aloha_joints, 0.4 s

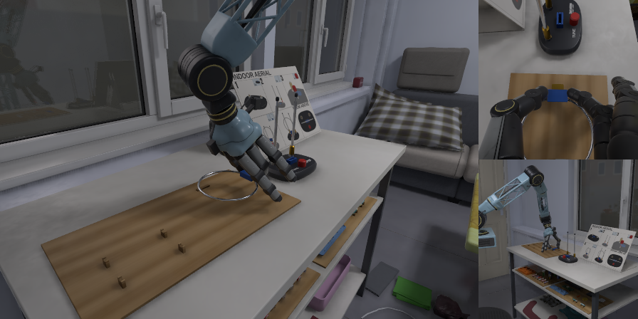R joints 11 51 42 111 -76 65 -112, 672 94 64, 16 -48 -87, -98 -21 -6, 35, tips 0 -31 176, 30 104 172, 0 27 178, -30 106 171. Torso joints 473. Camera 152 457 352, 78 -50 -38, -54 -84 0
[0.184, 0.890, 0.730, 1.944, -1.332, 1.127, -1.949, 0.23, 0.000, -0.031, 0.176, 0.030, 0.104, 0.172, 0.000, 0.027, 0.178, -0.030, 0.106, 0.171, 0.473]

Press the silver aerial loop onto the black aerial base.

[0.377, 0.691, 0.711, 2.110, -1.145, 0.728, -1.951, 0.13, 0.000, -0.019, 0.173, 0.030, 0.097, 0.175, 0.000, 0.009, 0.172, -0.030, 0.105, 0.172, 0.473]
